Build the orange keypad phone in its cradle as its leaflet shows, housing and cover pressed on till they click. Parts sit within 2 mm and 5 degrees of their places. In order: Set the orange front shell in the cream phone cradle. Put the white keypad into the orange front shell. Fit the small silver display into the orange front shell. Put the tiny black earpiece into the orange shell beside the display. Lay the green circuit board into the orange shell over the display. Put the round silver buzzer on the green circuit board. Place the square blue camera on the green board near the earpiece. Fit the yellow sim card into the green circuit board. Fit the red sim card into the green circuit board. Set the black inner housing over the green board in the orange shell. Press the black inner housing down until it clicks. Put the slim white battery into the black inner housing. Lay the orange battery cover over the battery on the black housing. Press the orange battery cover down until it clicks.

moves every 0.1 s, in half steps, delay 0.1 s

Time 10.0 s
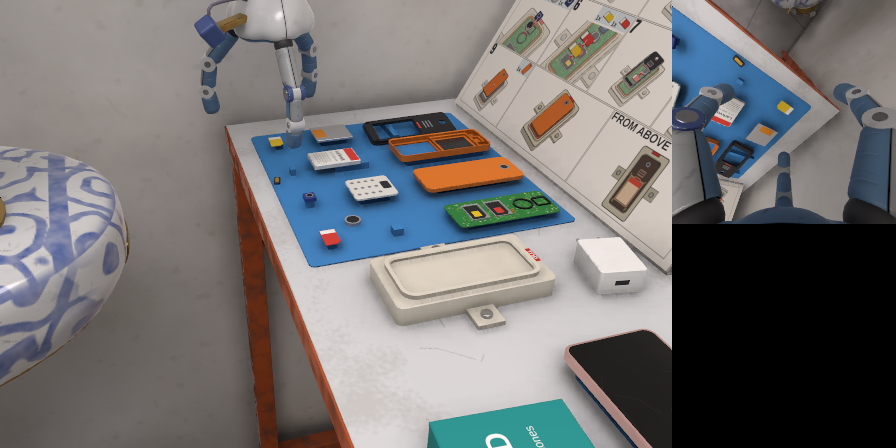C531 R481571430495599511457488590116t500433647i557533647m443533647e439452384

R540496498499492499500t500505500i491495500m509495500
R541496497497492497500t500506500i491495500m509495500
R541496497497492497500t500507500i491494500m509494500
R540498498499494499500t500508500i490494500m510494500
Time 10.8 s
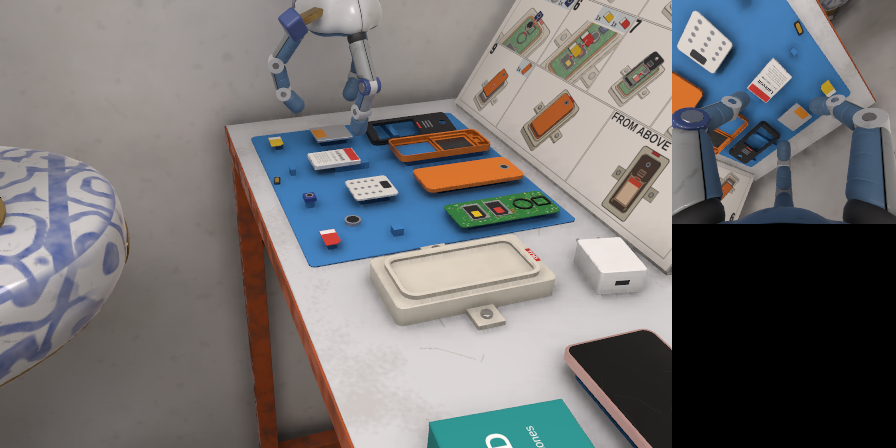C531 R499570428495600507447492584068t500451647i533519641m467519641e449457387

R540502498497492497500t500511492
R540502496499492499500t500506499i493496496m507496496
R540504496499492499500t500514499i483490492m517490492
R538506497499494499500t500502497i501501500m499501500
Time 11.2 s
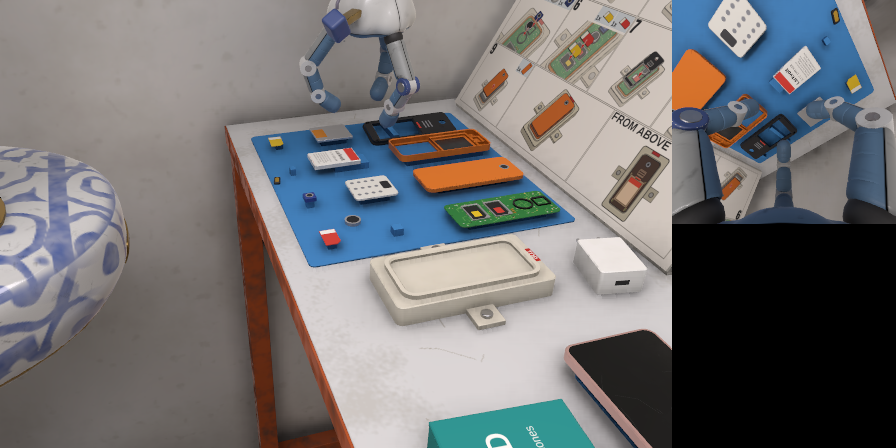C531 R508570428496600505442494581054t500462642i529516637m471516637e454460388

R537506498497494497500t500506496i496498499m504498499
R533504497497492497500t500495496i509506503m491506503
R528506498499492499500
R527508499500492497500
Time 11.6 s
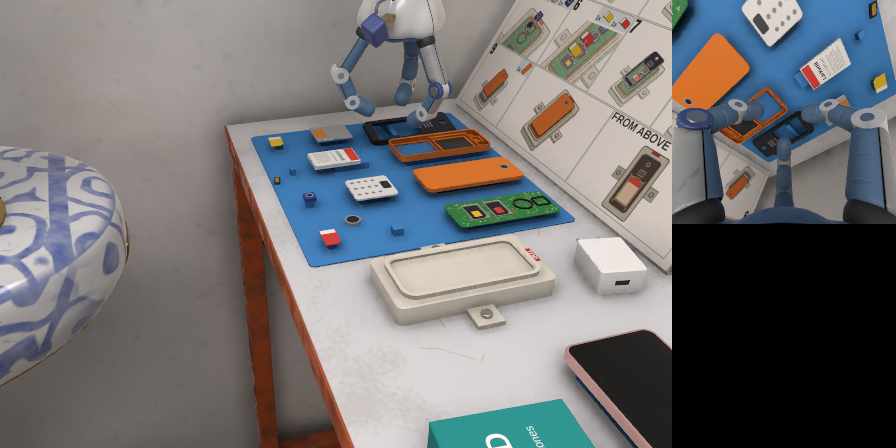C531 R516571427497600503437496578049t500466638i527516637m473516637e459464389

R524508499500492497500t500499500
R520508498497492497500
R517510498497492497500
R511510500499492499500
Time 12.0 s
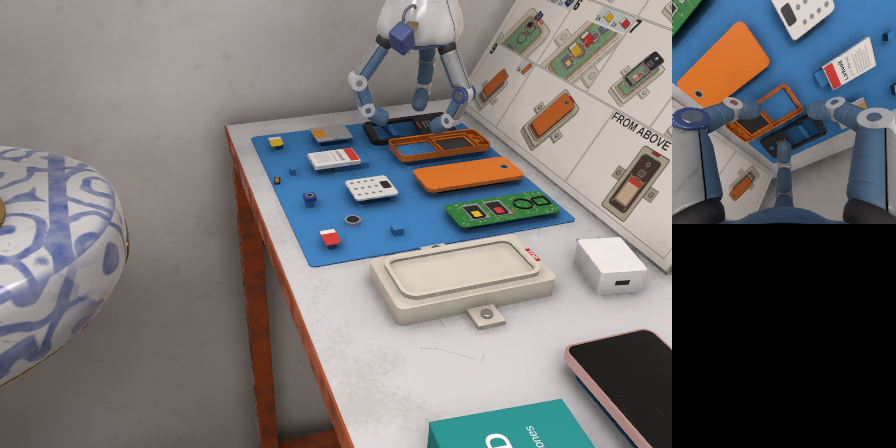C531 R521574427498600501432498574056t500464638i531518637m469518637e462467390

R507508499499492499500
R504508499499494499500
R503506500499494499500
R500504500
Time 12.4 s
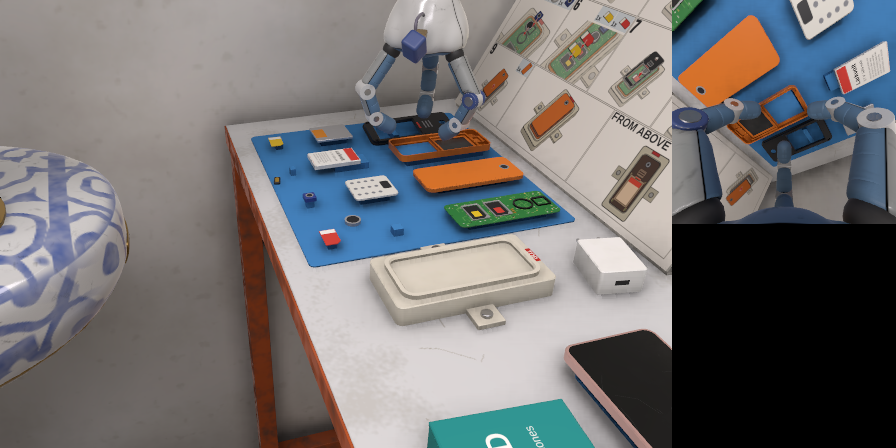C531 R522576427499600500429499570056t500464638i531518637m469518637e464469391

R500502500
R500502500
hold
hold
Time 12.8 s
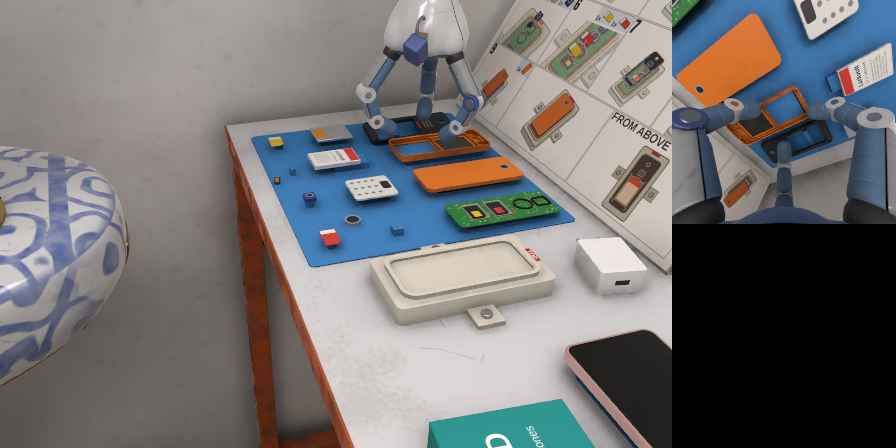C531 R522576427500600500428500569056t500464638i531518637m469518637e464469391

hold
R499510499
R499520499500498500500
R500522497
R500518497
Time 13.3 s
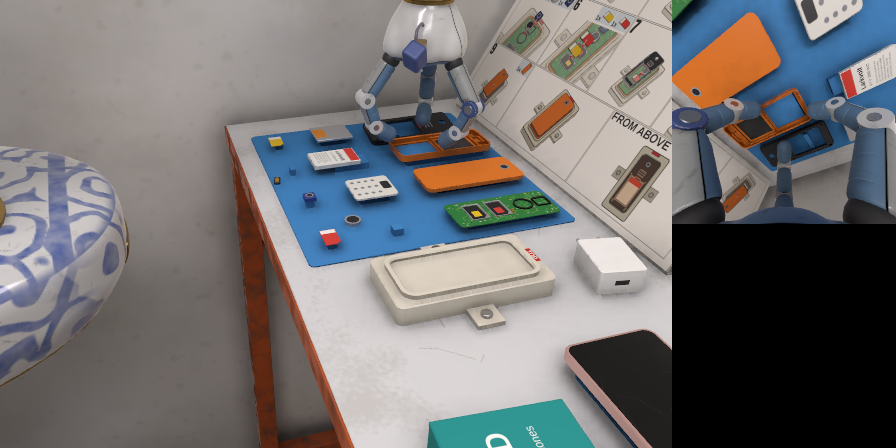C531 R522578426500600500427500569056t500464638i531518637m469518637e465470391

R499512499
hold
R500500500
Rt500502498i498498497m502498497
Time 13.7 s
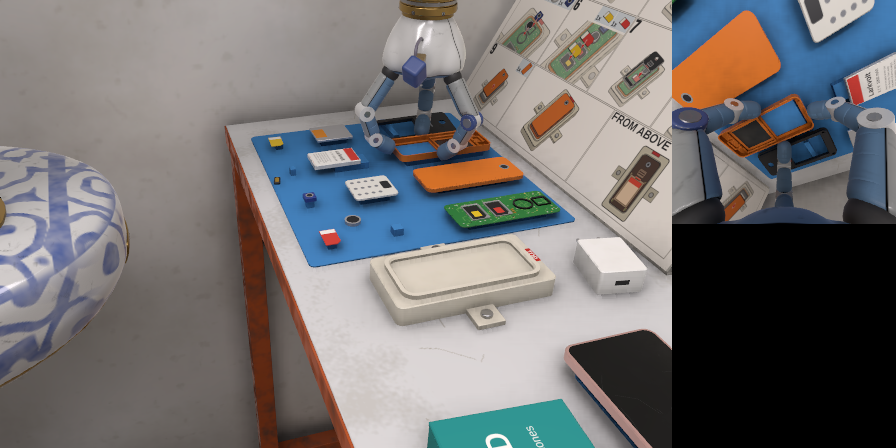C531 R522581426500600500427500569056t500464638i531518637m469518637e466471391

R500500500t500504496i499499500m501499500
Rt500503498i496498499m504498499
Rt500500499i498499497m502499497
Rt500501499i500500499m500500499
Rt500501501i498499500m502498500
Rt500502501i498499501
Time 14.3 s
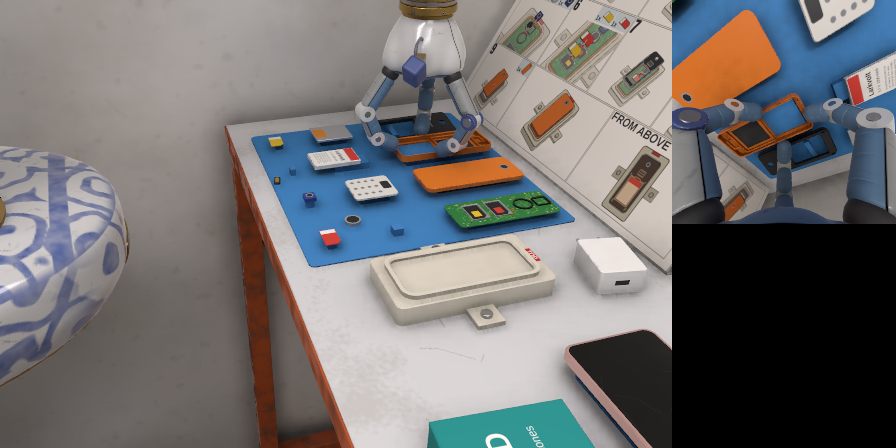C531 R522581426500600500427500569051t500466635i528516634m471517635e466471391

Rt500503499i496498498m504497498
hold
Ri498498498
hold
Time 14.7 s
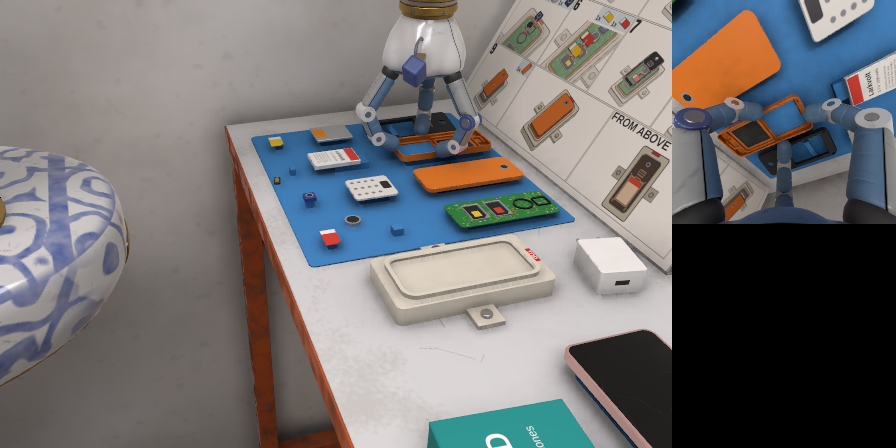C531 R522581426500600500427500569050t500466636i527516635m471517636e466471391

hold
R500496500
R500492500
R500486500
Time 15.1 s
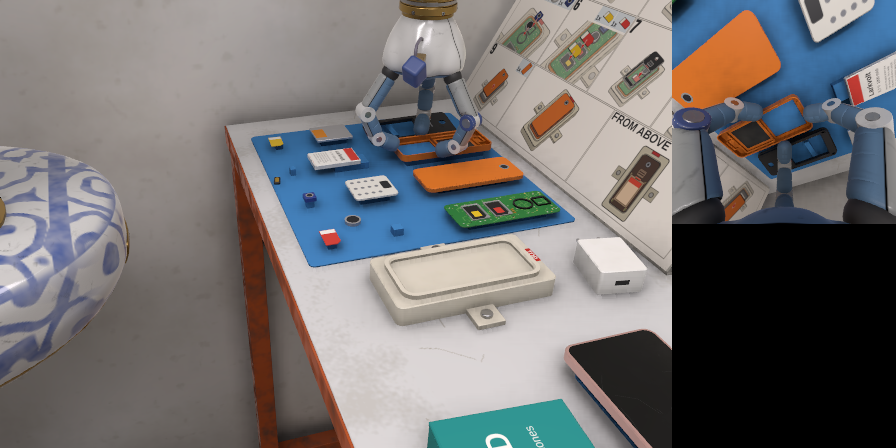C531 R522581426500600500427500569050t500466635i527515634m471517635e466471391

R500480500i498500500m503496499e487490504
R500478500e487490504
R500478500e490490498
R500486500e494494497
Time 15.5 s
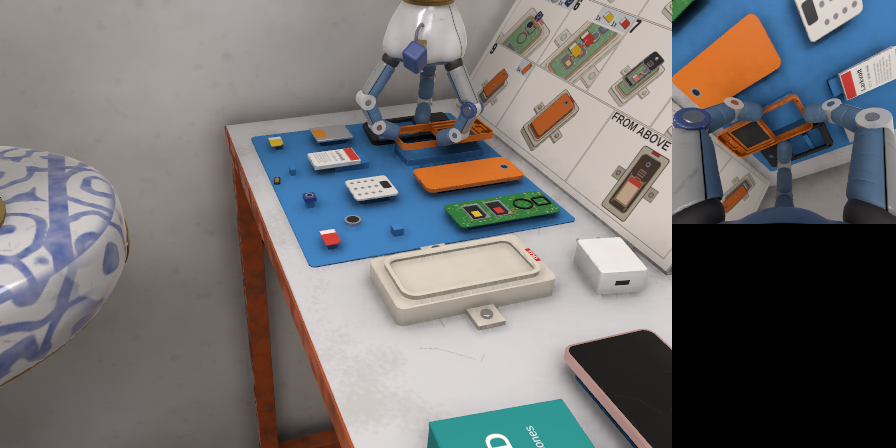C531 R522577426500600500427500569050t500466635i527516634m471517635e464469392

R500492500e497498497
hold
R500500500
hold
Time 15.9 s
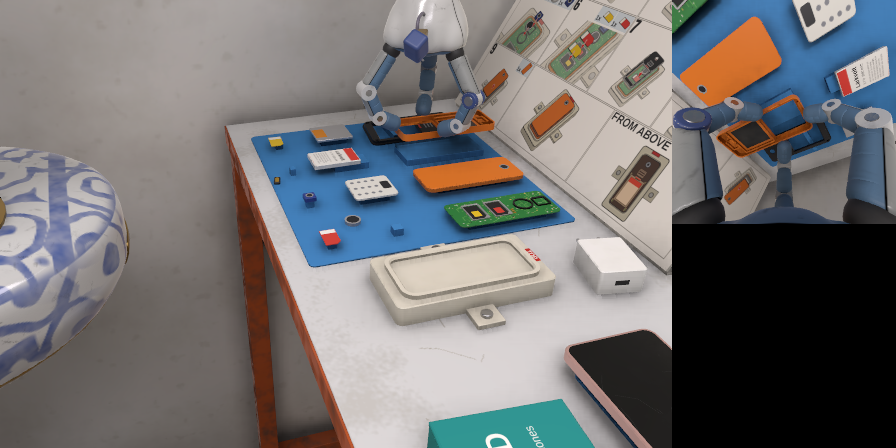C531 R522575426500600500427500569050t500466635i527516635m471517635e463469391

hold
R496490476
R496480449
R495480422t500504498i500498499m503496498
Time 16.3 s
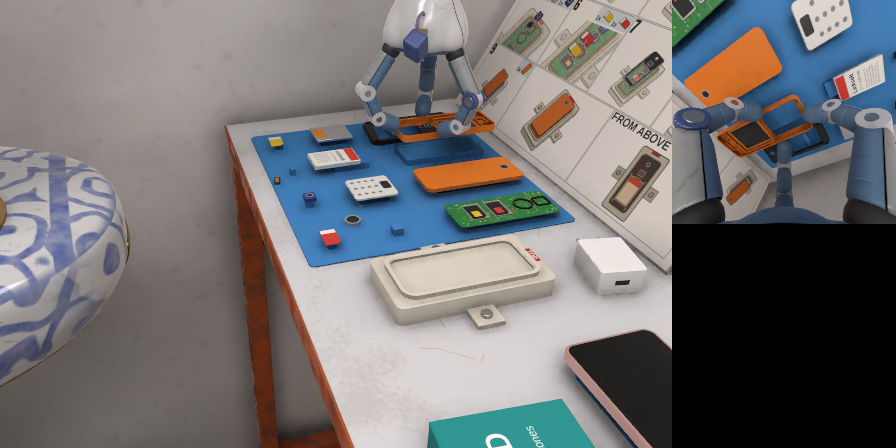C531 R522574423500600500427500568050t500466635i527516635m471517635e463468390

R494486404
R491492394
R491496391
R492498392
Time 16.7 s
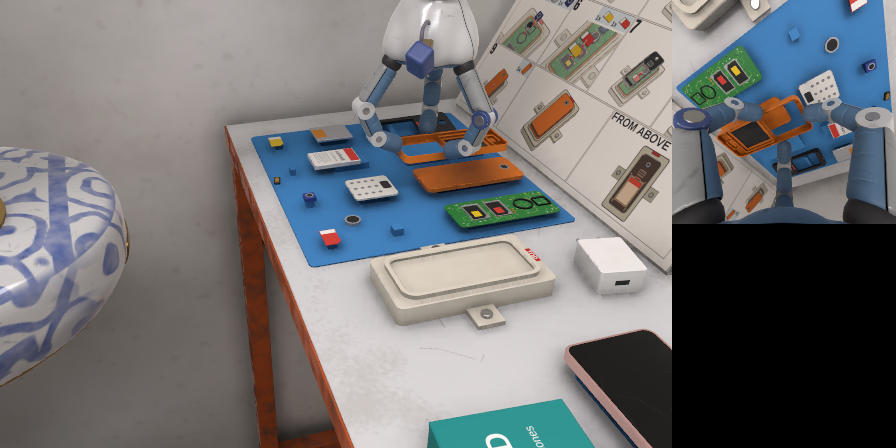C531 R520571401500600501427500568050t500467635i528515634m471517635e459461380

R492500395500498500500t500503499i498500500m503495498
R492504395
R492506398
R494508412
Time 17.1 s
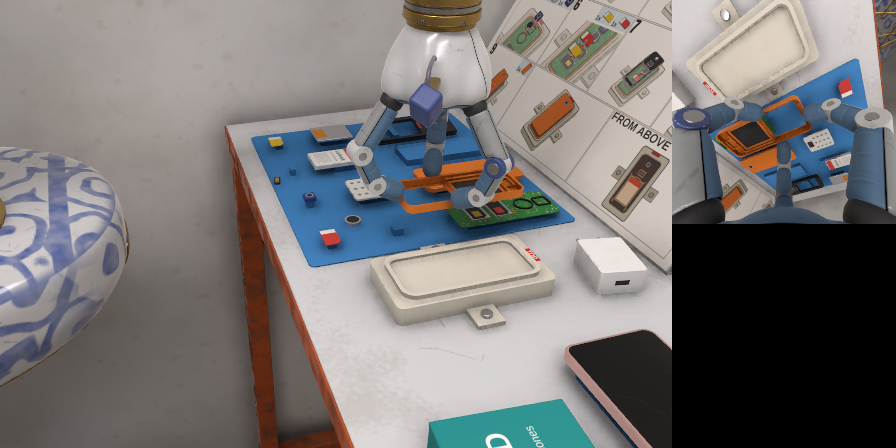C531 R519572378500600501426500568050t500466635i527515634m470517635e457458369

R495512428
R496514449
R498514469
R499510487
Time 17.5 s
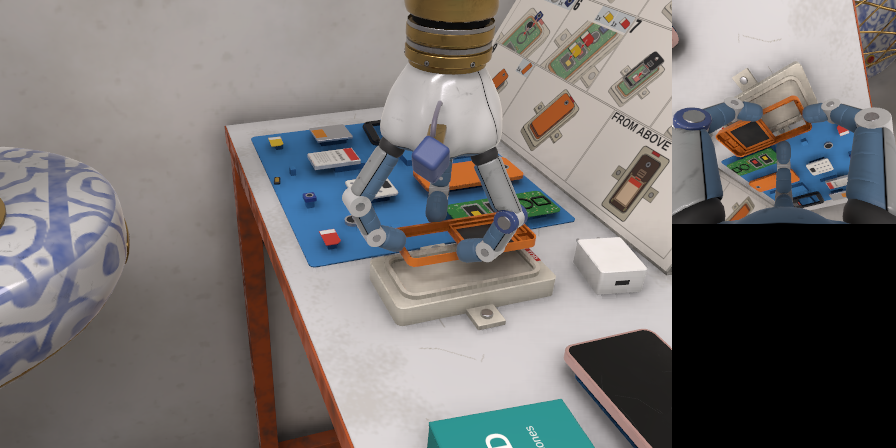C531 R518575363500600501427500568050t500466635i527515634m470517635e457457362

hold
R500502500
hold
R500500500
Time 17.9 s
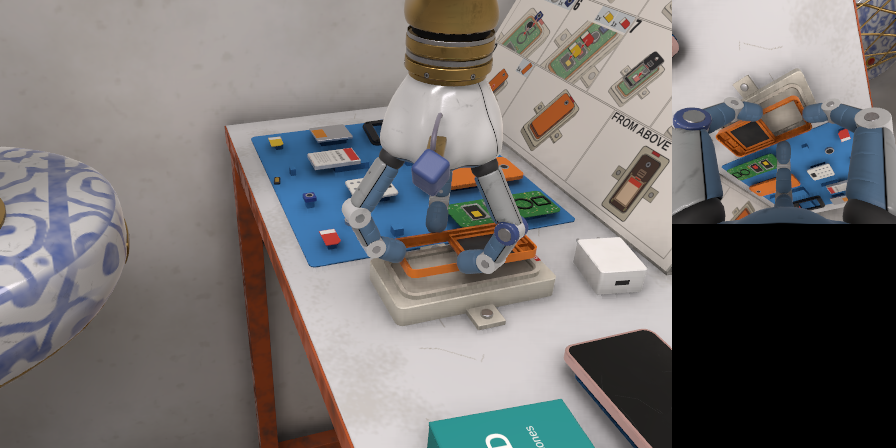C531 R518576362500600500427500568050t500466635i527515634m470517635e458458362

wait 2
R499506499500498500500
R499514496500496500500
R499514496
R500510497500498500500
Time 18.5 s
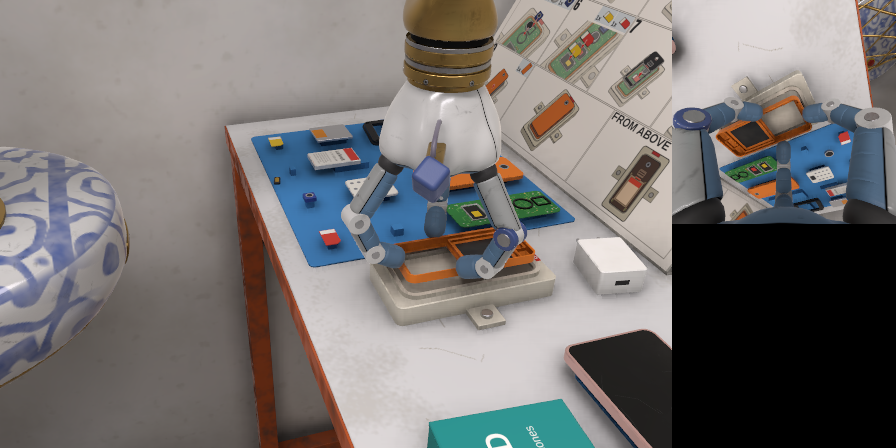C531 R518577362500600500425500567050t500466635i527515634m470517635e459458362

R501506499
hold
R500500500
hold
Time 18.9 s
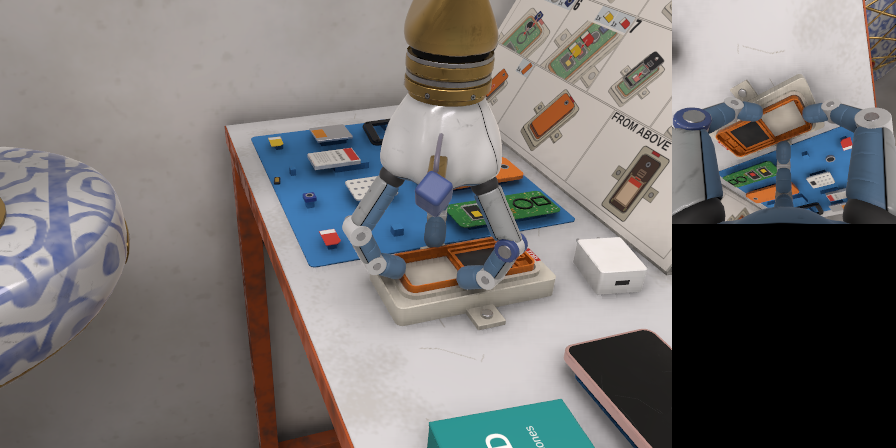C531 R518579362500600500425500566050t500466635i527515634m470517635e460459361

hold
R500500500t500503499i500500499m503497499
Rt500501500i499500500m501499500
Rt500499501i500500501m500500501
R500498500i501501502m499501502
R500494500t500498502i502501503m498501503
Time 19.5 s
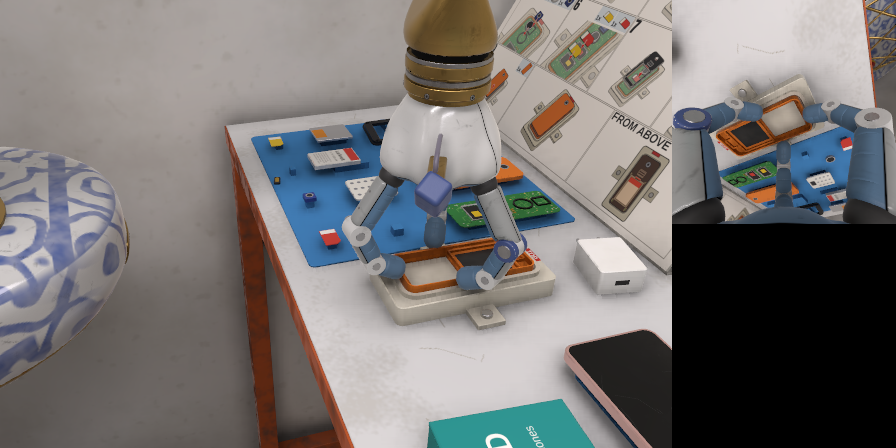C531 R518579362500600500425500566050t500466635i527515634m470517636e460459361

R500488500t500497504i504502504m498501503
R500482500t500497503i504502503m499501502
R500480500
R500480500
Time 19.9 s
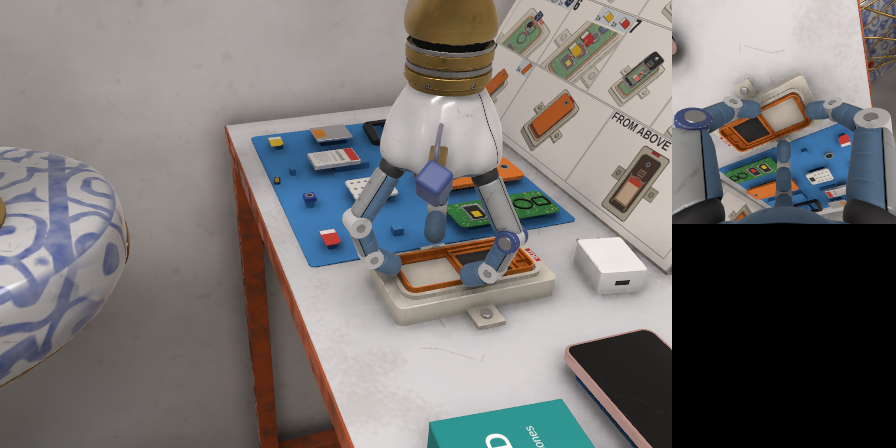C531 R518577362500600500425500566057t500463639i530517639m468518639e458458361

R500486500i501501500
R500492500
hold
hold
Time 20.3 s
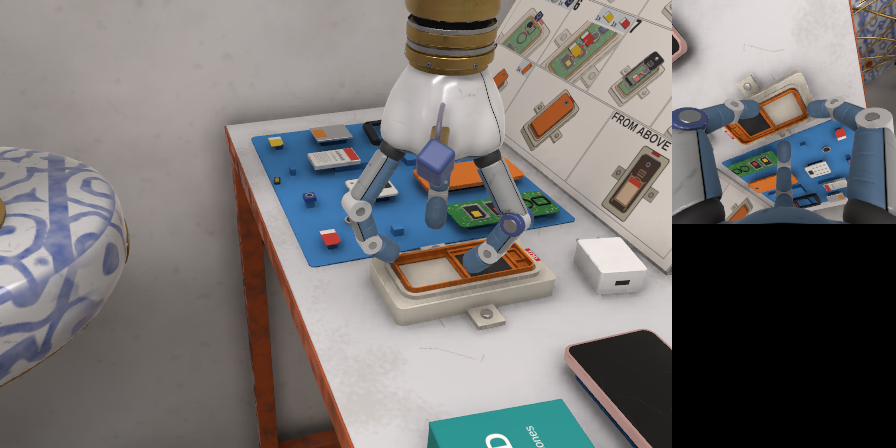C531 R518574362500600500425500566058t500462639i532518639m468519639e457457361

hold
R495492518t500504496i497498496m503498496
R490482539t500503499i497498499m503498499
R484482562500502500500t500501499i499499498m501500498
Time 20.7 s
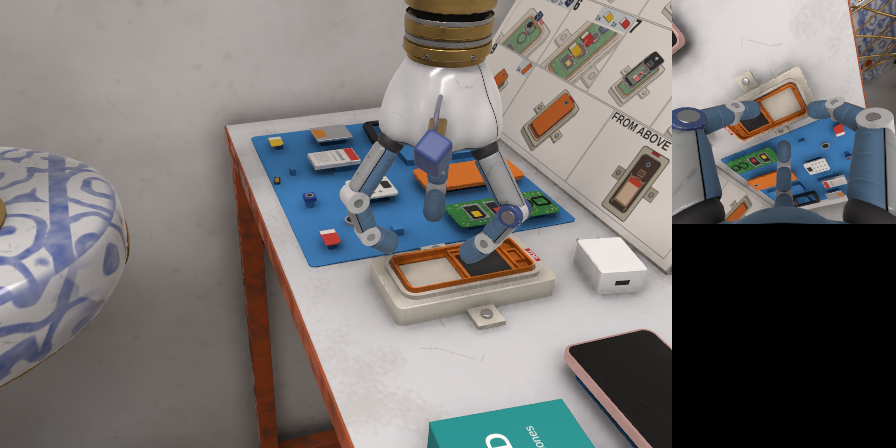C531 R517573363500600500425500566057t500463638i531518638m468518639e456457362

R481490579t500501500m501500500e483490538
R477496590500502500500t500502500i496498498m504498498
R476502591t500501498i500500499m500500498
R478508587500502500500t500501499i498499499m501499499
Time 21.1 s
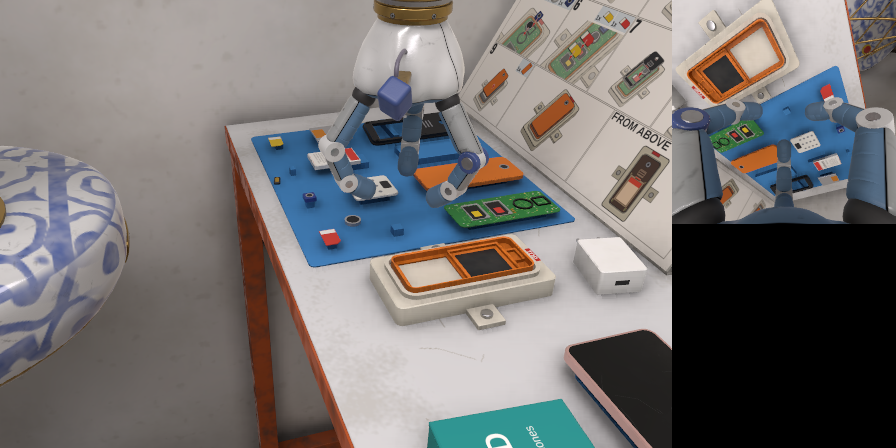C531 R512570382500600500426500567050t500466637i528516636m472516636e452455369

R481514581t500499498i501501499m498501499
R484518567500502500500t500500499
R488522552
R492522532
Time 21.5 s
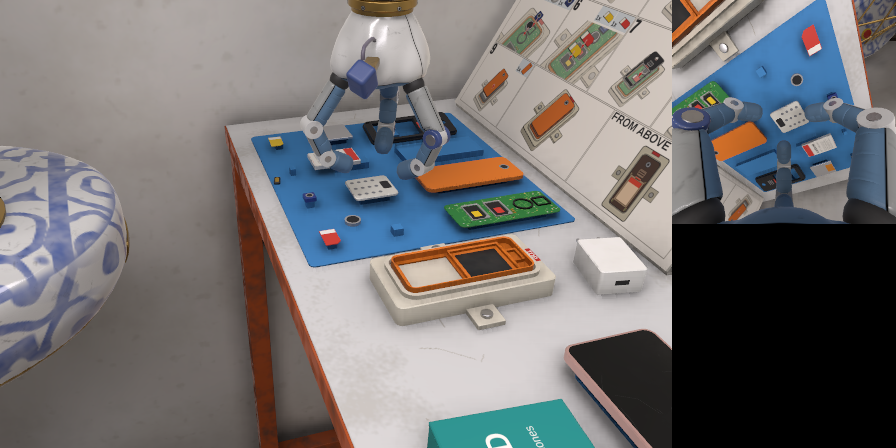C531 R509573397500600499427501568051t500466635i528517635m471517635e452456376

R497520517
R498514507500502500500
hold
hold
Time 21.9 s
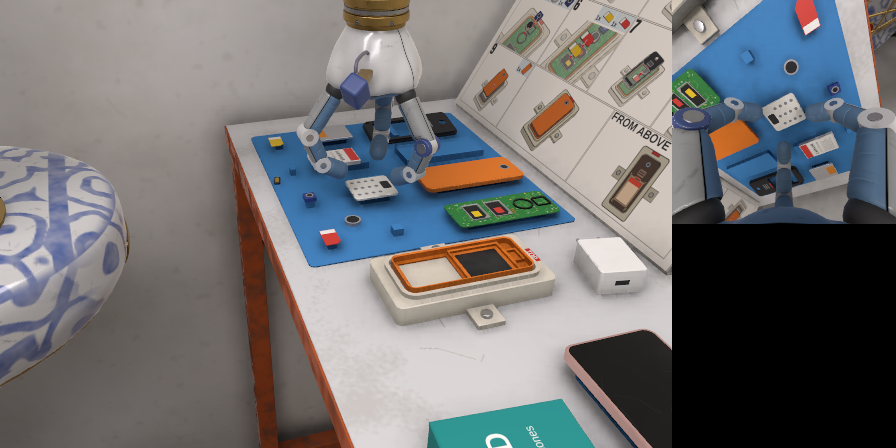C531 R508578402500600499427501569052t500466635i529517635m470517635e454458379

hold
R500512500
R500522500
R500524500
R499518499
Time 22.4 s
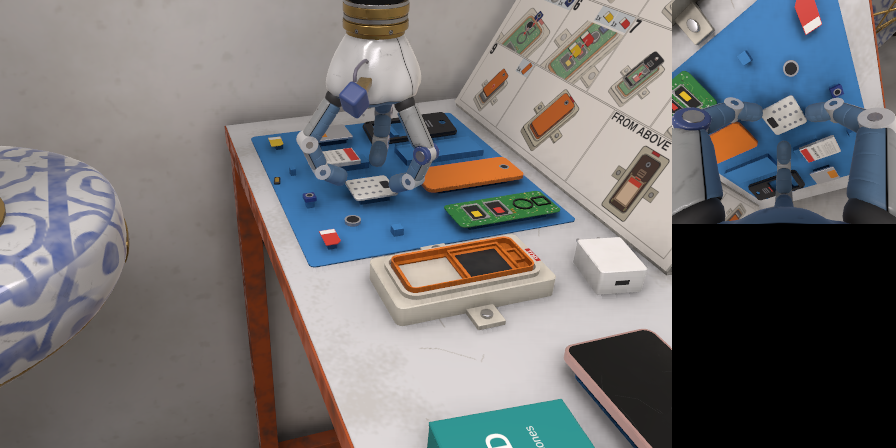C531 R508580402500600499428500569052t500466635i529517635m470517635e456459380

R500510500
R500506500
hold
hold
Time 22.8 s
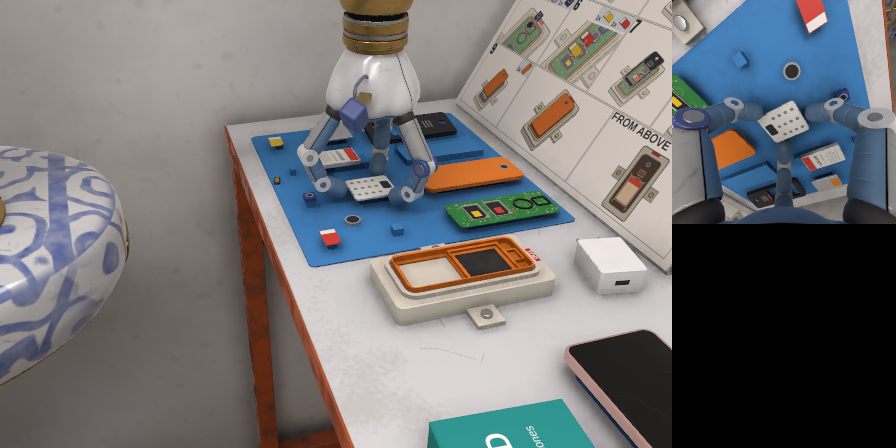C531 R507583402500600499428500569052t500466635i529517635m470517635e457460380

Rt500503498i498498498m503498498
Rt500505498i496497498m505497498
Rt500504498
Rt500499500i500501500m499500500
Rt500499500i500500499m501499499
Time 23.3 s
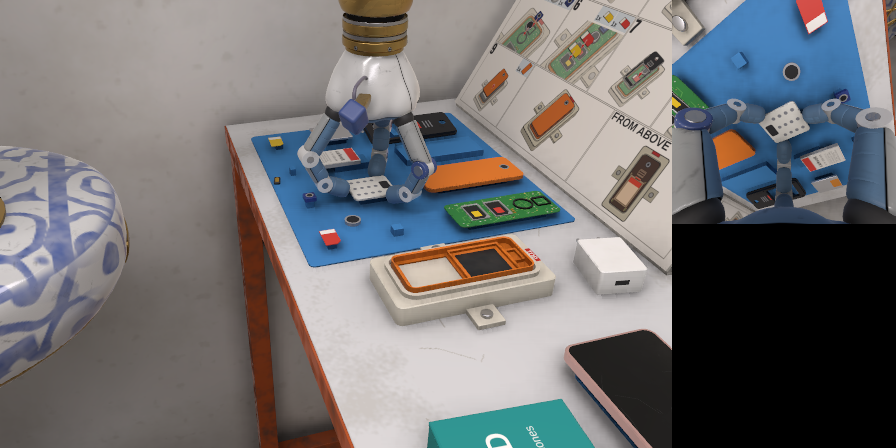C531 R507583402500600499428501569045t500470634i526515633m473516634e457460380

hold
Rt500501499i498499499m502499498
Rt500502498m502499498
Rm502499499
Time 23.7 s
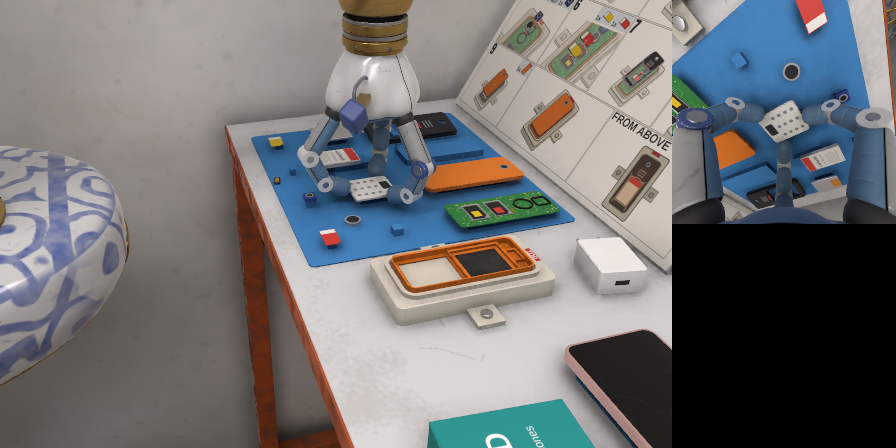C531 R507583402500600499428501569045t500468633i525515632m474515632e457460380

hold
hold
R500496500t500501500m501498500
R500492500
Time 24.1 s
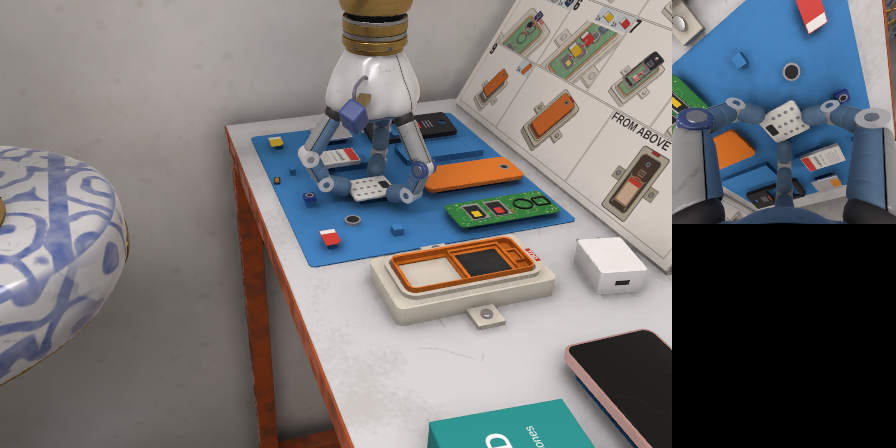C531 R507583402500600499428501569044t500469632i525515632m474516632e457460380

R500486500
R500480500
R500478500
R500478500
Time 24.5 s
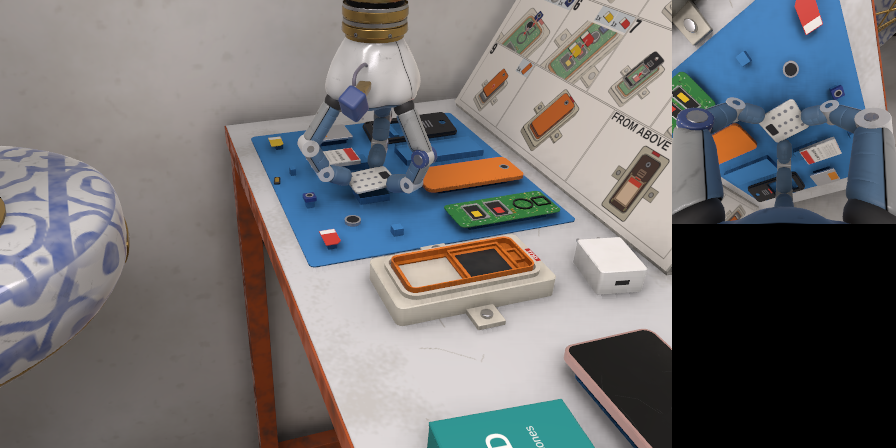C531 R507580402500600500428501569044t500469633i525514632m474515632e456459380

R500486500501500501500
R500492500
hold
hold
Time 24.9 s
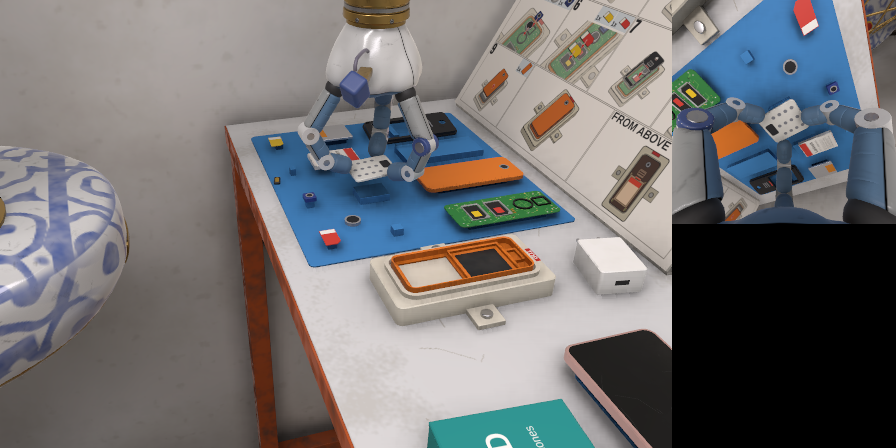C531 R507577402500600500428500569044t500469633i525514632m474515632e454457379

hold
R505488485
R510476466500502503500
R515476442
R521484423500500503500
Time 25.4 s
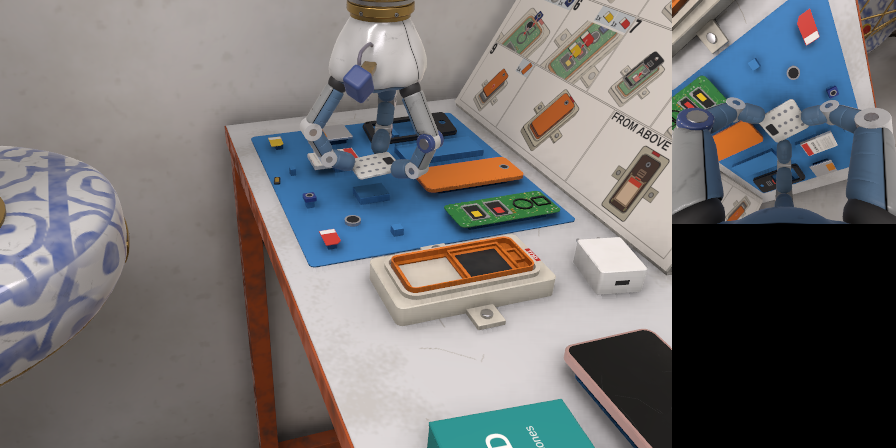C531 R508574399499600500428499569044t500469633i525514632m474515633e453456376

R522490413500500503500
R523494410498500504500
R522500413
R521504420499502501500
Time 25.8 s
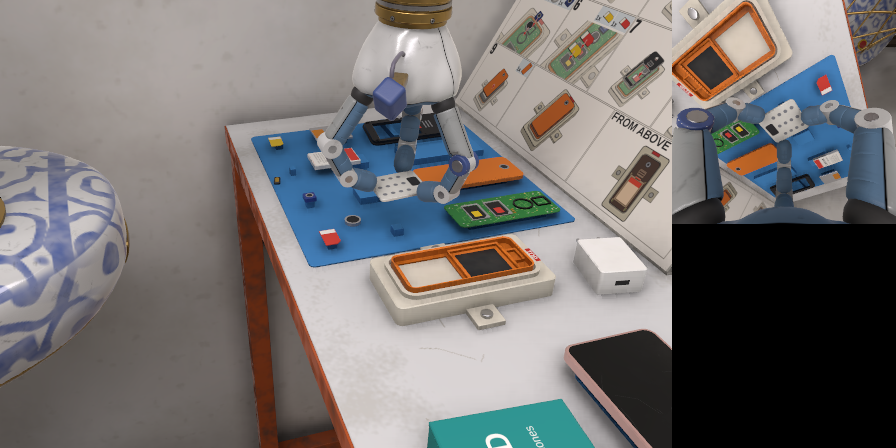C531 R513572380497600500428498569044t500469633i525514632m474515633e455456369

R518508431497502503500
R514510445498502504500e517512489
R510512464
R505514479499500501500
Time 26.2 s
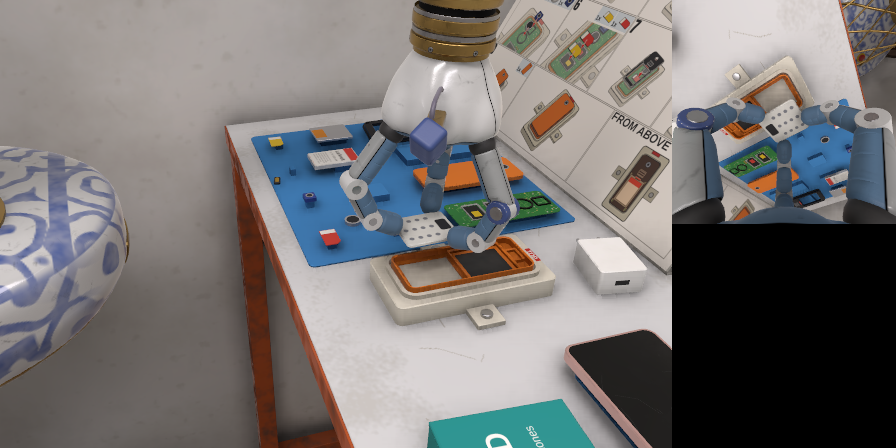C531 R517573365494600499429496570044t500469633i525514632m474515633e458458364

R502510490
R500504497
hold
hold
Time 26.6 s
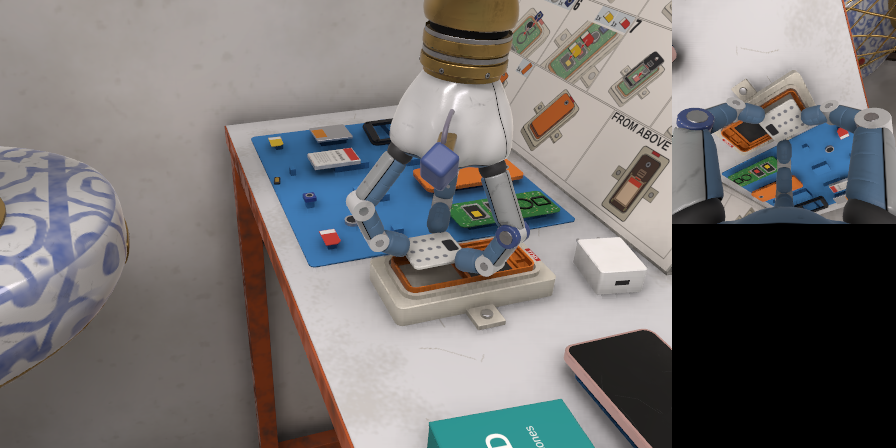C531 R518576362494600499429496570044t500469633i525514632m474515633e460460363

hold
R500508500
R500518500
R500518500
R500512500
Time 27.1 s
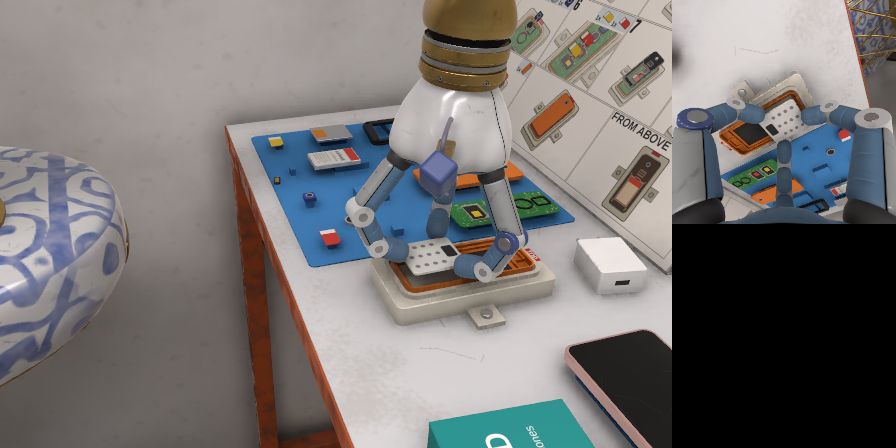C531 R518578362493600499429496570044t500469633i525514632m474515633e461460363

R500506500
R500504500500500503500
hold
R500500500500500500500
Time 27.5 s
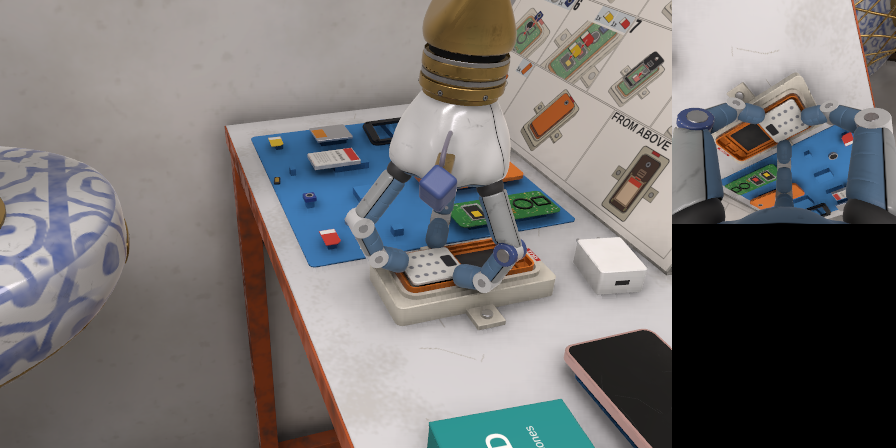C531 R518579362493600499429496570044t500469632i525514632m474515633e463461363

hold
hold
hold
Rt500500499m501500500
Rt500499500i501501500m499501500
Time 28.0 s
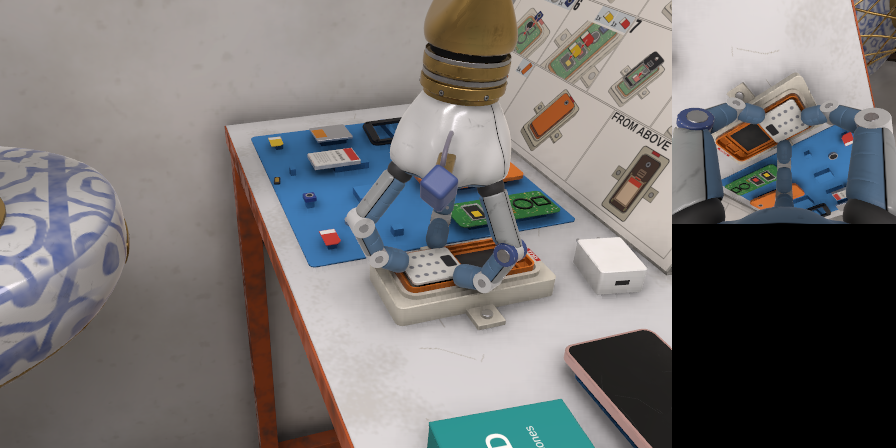C531 R518579362493600499429496570044t500469632i525514632m474515633e463461363

R500498500t500498502i502501500m498501500
R500492500t500497504i503502501m497501502
R500486500t500498503
R500480500t500500501i503502503m497501503
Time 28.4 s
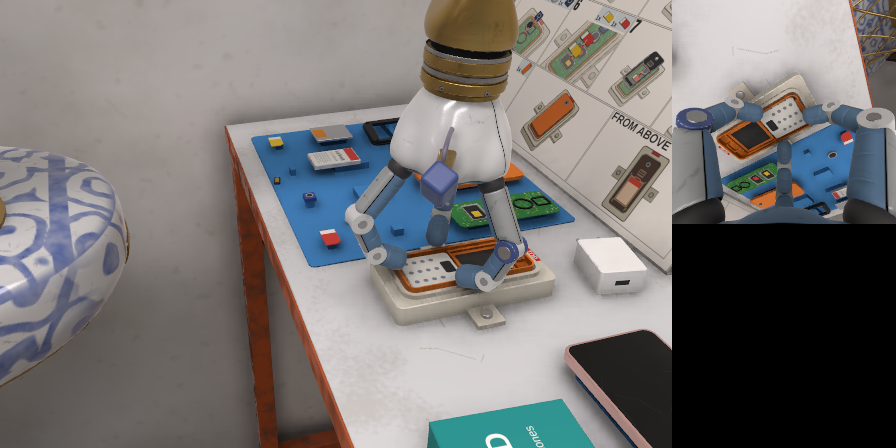C531 R518578362493600499429496570048t500466635i527516632m472516634e462461363

R500478500t500500501i503501503
R500482500
R500490500t500499500
R500496500
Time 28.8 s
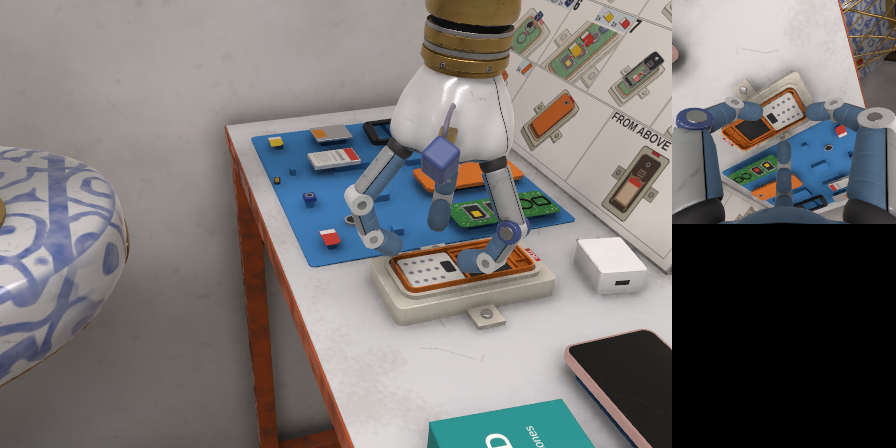C531 R518575362493600499429496570052t500466636i530517635m470517636e460459363

R500498500
hold
hold
R494492520t500501499
R487484545i499500499m501500499
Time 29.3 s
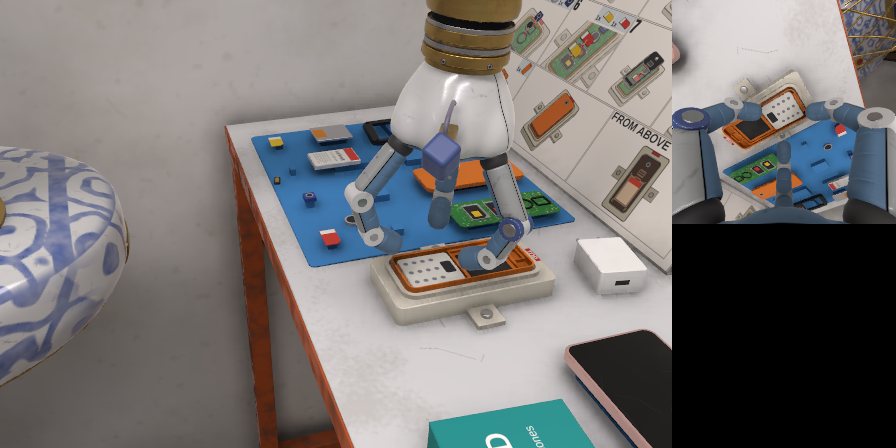C531 R518574362493600499429496570053t500466636i530517636m470517636e460459363

R481482570500498497500
R478488584
R475492593500500497500
R474496595
